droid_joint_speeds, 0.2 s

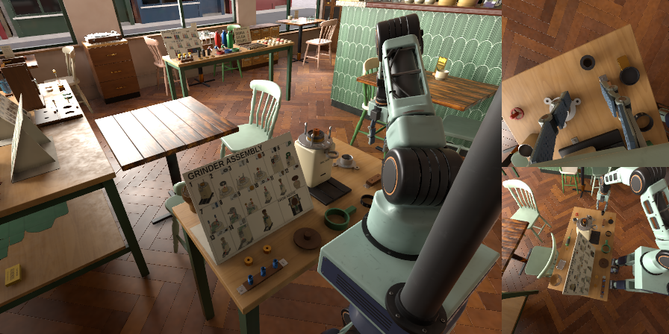R joints 41 55 -18 74 11 49 39, 397 -518 142, -3 -14 -99, -99 14 1, 62. Torso joints 422. Base. Camera -136 486 734, 68 -46 -57, -58 -82 -3

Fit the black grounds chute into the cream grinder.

[0.43, 0.33, 0.19, -0.36, -0.06, -0.16, -0.71, 0.55, 0.000, 0.000, 0.000, 0.00]
